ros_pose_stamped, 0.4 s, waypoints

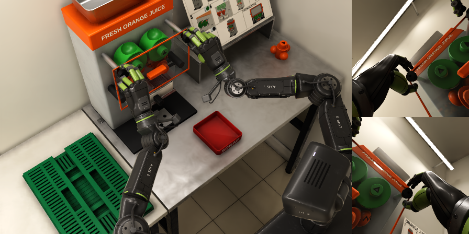R 682 -124 406, 100 0 0, 0 18 98, 45, tips 15 17 124, 24 77 125, 6 77 126, -10 40 66, -21 39 60. L 683 133 403, 100 1 -1, -1 25 -97, 45, tips 15 -17 124, 24 -77 125, 6 -77 126, -10 -40 66, -21 -40 59. Base. Camera -82 515 1305, 48 -36 -80, -62 -78 -2
right_pose: {position: {x: 0.6817, y: -0.1241, z: 0.4056}, orientation: {x: 0.453, y: 0.545, z: 0.453, w: 0.541}}
right_gripper: {position: 0.0452}
right_thumb: {thumb_x: 0.0153, thumb_y: 0.0168, thumb_z: 0.1242}
right_index: {index_x: 0.0239, index_y: 0.0770, index_z: 0.1254}
right_middle: {middle_x: 0.0065, middle_y: 0.0771, middle_z: 0.1255}
right_ring: {ring_x: -0.0096, ring_y: 0.0402, ring_z: 0.0662}
right_little: {little_x: -0.0213, little_y: 0.0389, little_z: 0.0596}
left_pose: {position: {x: 0.6830, y: 0.1329, z: 0.4027}, orientation: {x: -0.439, y: 0.557, z: -0.428, w: 0.560}}
left_gripper: {position: 0.0452}
left_thumb: {thumb_x: 0.0146, thumb_y: -0.0166, thumb_z: 0.1238}
left_index: {index_x: 0.0240, index_y: -0.0768, index_z: 0.1253}
left_middle: {middle_x: 0.0064, middle_y: -0.0770, middle_z: 0.1257}
left_ring: {ring_x: -0.0098, ring_y: -0.0402, ring_z: 0.0656}
left_little: {little_x: -0.0212, little_y: -0.0397, little_z: 0.0588}
base: {forward: 0.0000, left: 0.0000, turn_left: 0.000}

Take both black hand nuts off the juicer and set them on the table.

right_pose: {position: {x: 0.6815, y: -0.1230, z: 0.4057}, orientation: {x: 0.644, y: 0.294, z: 0.642, w: 0.293}}
right_gripper: {position: 0.0453}
right_thumb: {thumb_x: 0.0154, thumb_y: 0.0169, thumb_z: 0.1243}
right_index: {index_x: 0.0239, index_y: 0.0766, index_z: 0.1254}
right_middle: {middle_x: 0.0064, middle_y: 0.0767, middle_z: 0.1247}
right_ring: {ring_x: -0.0096, ring_y: 0.0402, ring_z: 0.0658}
right_little: {little_x: -0.0211, little_y: 0.0390, little_z: 0.0595}
left_pose: {position: {x: 0.6823, y: 0.1331, z: 0.4048}, orientation: {x: -0.155, y: 0.692, z: -0.149, w: 0.689}}
left_thumb: {thumb_x: 0.0147, thumb_y: -0.0166, thumb_z: 0.1239}
left_index: {index_x: 0.0240, index_y: -0.0766, index_z: 0.1253}
left_middle: {middle_x: 0.0065, middle_y: -0.0773, middle_z: 0.1255}
left_ring: {ring_x: -0.0098, ring_y: -0.0403, ring_z: 0.0653}
left_little: {little_x: -0.0213, little_y: -0.0387, little_z: 0.0596}
base: {forward: 0.0001, left: 0.0000, turn_left: 0.000}
